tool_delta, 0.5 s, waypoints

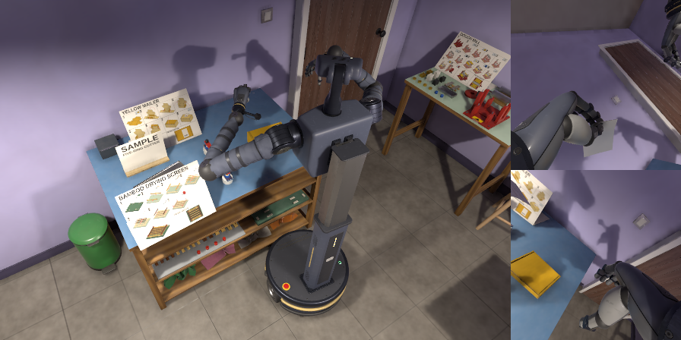R 309 1111 1673, 0 100 0, -57 0 82, 80, tips 15 -1 125, 21 95 126, 4 94 125, -13 95 122, -28 95 107. L -40 1124 1569, 15 47 87, -8 88 -46, 0, tips 15 -40 123, 21 -51 125, 5 -52 124, -12 -49 121, -28 -49 109. Base. Camera 2397, 0 74 67, 100 0 0

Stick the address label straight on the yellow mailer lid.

R500499499500500500499t500500500i500500500r500500500l500500500 L501500499500500500501t503491497i499507497m500503498r500500500l500500500 B500500500
